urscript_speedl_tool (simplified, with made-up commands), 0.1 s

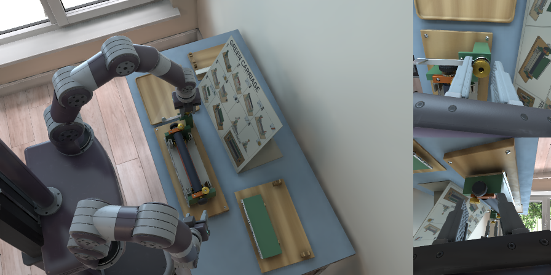R -63 1337 427, 11 69 72, -96 25 -9, 46. L -103 1345 839, -3 99 10, 98 1 21, 31. Base. Camera 1474, -2 88 47, 100 2 0

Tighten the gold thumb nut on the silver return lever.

right: speedl(in_tool([0.000, 0.000, 0.000, 0.00, 0.00, 0.00]), a=5)
right: rq_move(130)
left: speedl(in_tool([0.000, 0.003, 0.000, 0.22, -0.01, -2.23]), a=5)
left: rq_move(150)
set_base([0.000, 0.000, 0.00])
